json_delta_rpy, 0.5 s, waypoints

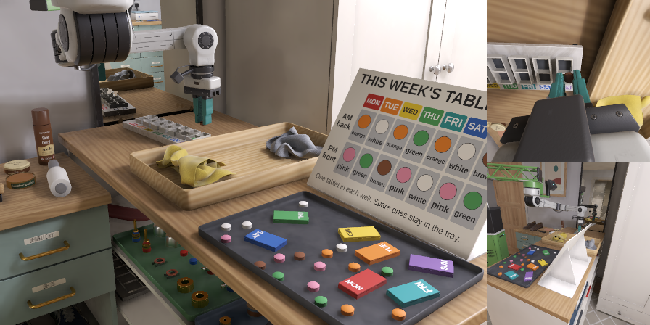R 797 96 84, 0 0 -100, -9 -100 0, 17. Base. Camera -363 -707 464, 81 47 -34, 50 -87 0

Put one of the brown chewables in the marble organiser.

{"arm": {"position": {"x": 4.5, "y": 7.3, "z": -26.5}, "rotation": {"roll": 0.2, "pitch": -0.3, "yaw": 0.0}, "grip": 0.00}, "base": {"forward": 0.1, "left": -0.1, "turn_left": 0.0}}
